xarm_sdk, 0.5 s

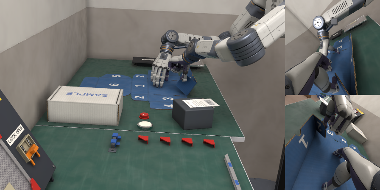R 544 -128 15, 2 2 -100, 29 96 2, 96, tips 15 -10 122, 21 105 124, 4 109 125, -12 107 121, -28 103 103. L 484 -39 68, 12 -21 -97, -48 84 -25, 9, tips 16 -19 107, 20 -42 63, 6 -44 74, -10 -40 66, -21 -39 60. Camera 615 1524 520, 2 -94 -33, -100 -3 5
right.set_servo_cartesian([544.4, -128.1, 15.0, 178.7, 0.9, 163.0])
right.set_gripper_position(850)
right.move_thumb(15.4, -10.0, 122.1)
right.move_index(21.3, 105.4, 124.1)
right.move_middle(4.0, 108.7, 125.0)
right.move_ring(-12.2, 106.6, 121.3)
right.move_little(-27.8, 103.2, 102.9)
left.set_servo_cartesian([484.0, -38.6, 68.2, -165.8, 0.1, -150.3])
left.set_gripper_position(81)
left.move_thumb(16.0, -18.6, 106.6)
left.move_index(20.4, -41.8, 63.5)
left.move_middle(6.3, -43.8, 74.4)
left.move_ring(-9.8, -40.2, 66.1)
left.move_little(-21.4, -38.8, 59.8)

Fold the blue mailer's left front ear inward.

right.set_servo_cartesian([541.7, -130.5, 3.2, 180.5, 0.1, 162.9])
right.set_gripper_position(769)
right.move_thumb(16.2, -8.3, 122.4)
right.move_index(21.1, 104.4, 124.3)
right.move_middle(4.0, 98.1, 126.9)
right.move_ring(-12.2, 106.1, 121.8)
right.move_little(-28.1, 104.4, 101.9)
left.set_servo_cartesian([471.1, -51.1, 62.0, -165.9, 0.2, -156.1])
left.move_thumb(15.7, -18.6, 106.3)
left.move_index(20.4, -41.9, 63.7)
left.move_middle(6.3, -43.7, 74.0)
left.move_ring(-9.8, -40.2, 66.6)
left.move_little(-21.0, -38.9, 60.2)
